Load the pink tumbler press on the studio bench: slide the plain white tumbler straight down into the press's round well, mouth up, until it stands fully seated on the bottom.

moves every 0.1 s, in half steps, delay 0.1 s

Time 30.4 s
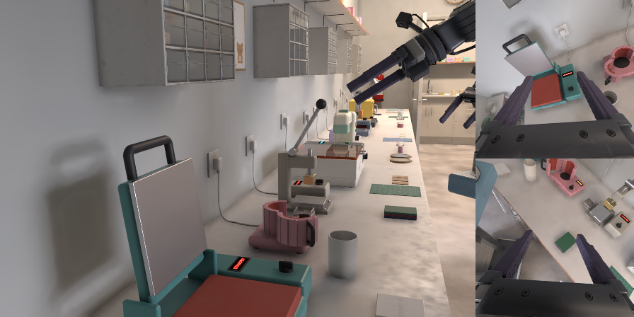C512 R673548597431567474458491590080e739462558 L559516471417554517539533586080e663461509

hold
L502514506500502498500
L502536514500502492500
L504568528502504486500
L506596538502506480500
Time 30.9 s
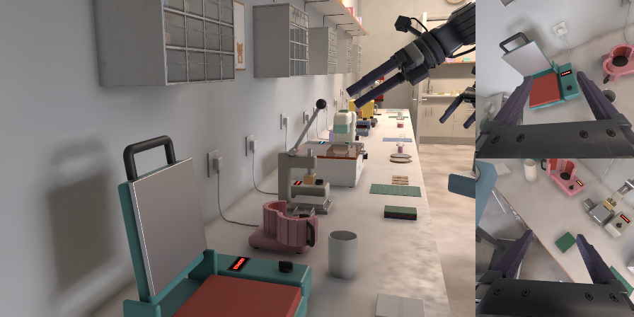C512 R673548597431567474458491590080e739462558 L559519473419556517540532586080e663461509

L508616548502508478500
L511626552502508476500
L511628554504508474500
L511628554504508474500
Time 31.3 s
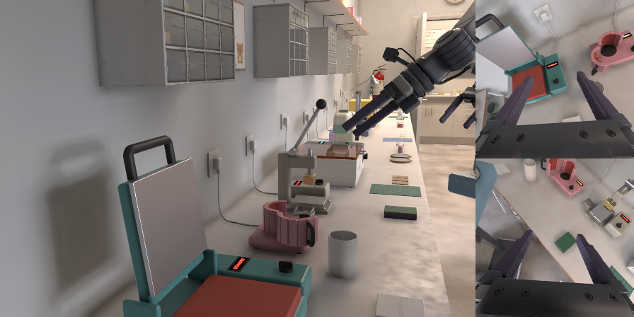C512 R673548597431568474458491590080e739462558 L560538480427565521548526584080e659461505

L511626552504508474500
L513628552502508474500
L513626552502508474500
L511626550502506474500
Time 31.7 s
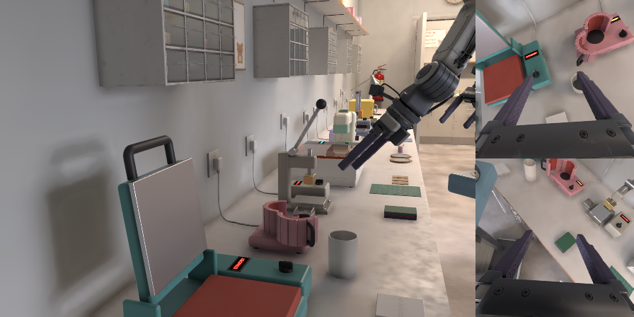C512 R673548597431567475458491590080e739462558 L562560489439575526554516582080e649462500

L511626550502506476500
L510628546502506476500
L510624544502508478500
L510614538502506480500
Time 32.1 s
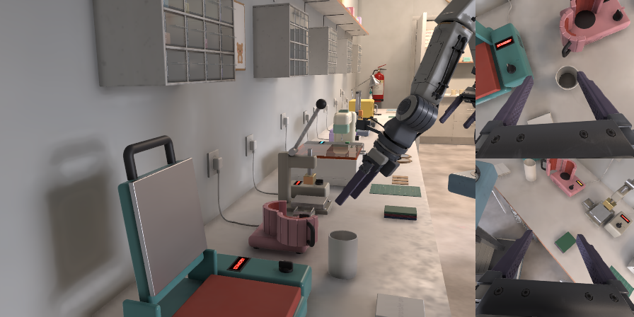C512 R673548597431567475458491590080e739462558 L563581498452583529559507580080e633466495

L508594532502504484500
L506572524502504488500
L504546516
L502524508
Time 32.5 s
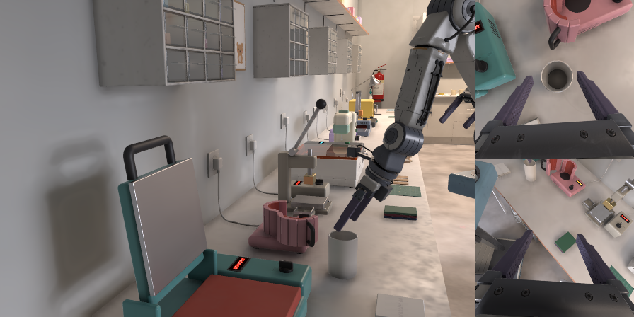C512 R673548597431567475458491590080e739462558 L565597503460587531562500578080e618474492

hold
hold
hold
L500500500
L498504500
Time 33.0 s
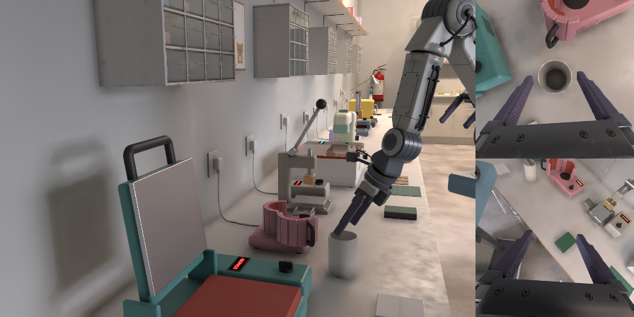C512 R673548597431568474458491590080e739462558 L565599504461587531562500578080e615476492

L498510500
L496512500
L496514500
L496514500
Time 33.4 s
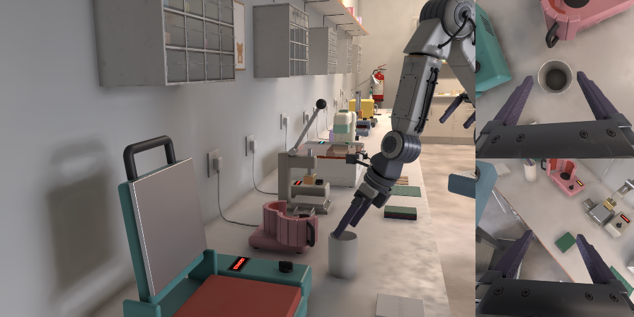C512 R673548597431568474458491590080e739462558 L564601504461587531562500578080e614476492

L496514502
L496514502
L498514502
L498514502
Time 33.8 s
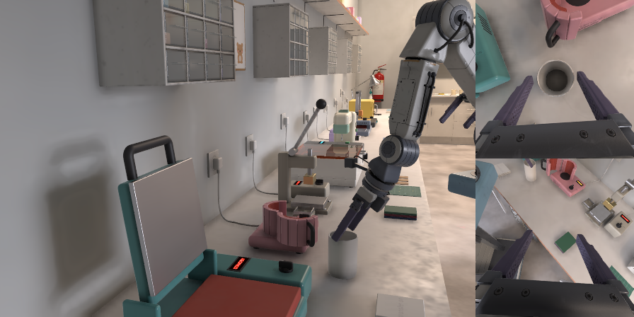C512 R673548597431567474458491590080e739462558 L564603504461587531562500578080e612478491

L498514502
L496514502
L498514502
L498514502
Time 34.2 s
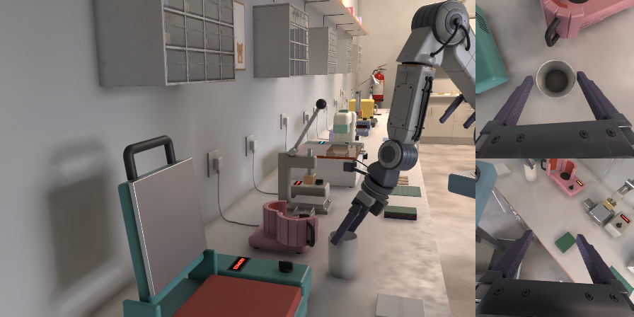C512 R673548597431568474458491590080e739462558 L563605504461587531562500578080e610480491

L498512502
hold
hold
hold
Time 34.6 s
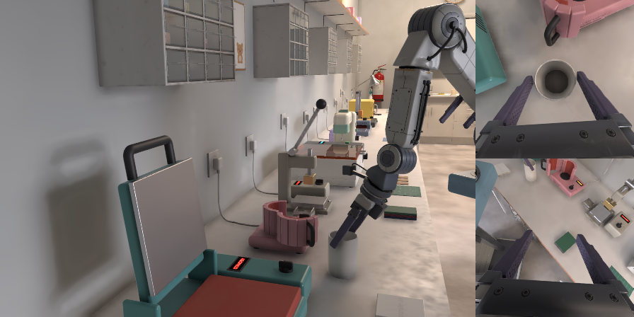C512 R673548597431568474458491590080e739462558 L563607504461587531562500578080e608482491

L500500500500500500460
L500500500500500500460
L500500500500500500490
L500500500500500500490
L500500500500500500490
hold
